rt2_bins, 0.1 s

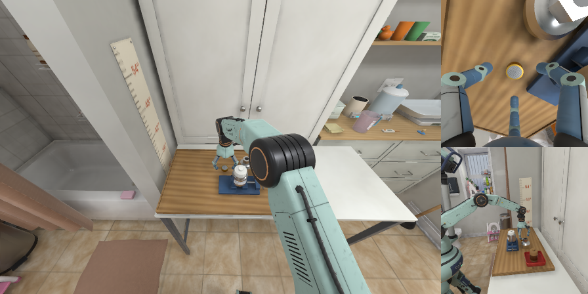R 568 284 918, 1 0 -100, -98 -18 -1, 84, tips 0 -50 146, 43 25 146, -43 25 147. Base. Camera 54 223 1533, 72 12 -69, 16 -99 0

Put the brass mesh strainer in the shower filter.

0 128 128 125 128 128 128 145 128 131 128 126 127 128 130 127 128 128 128 128
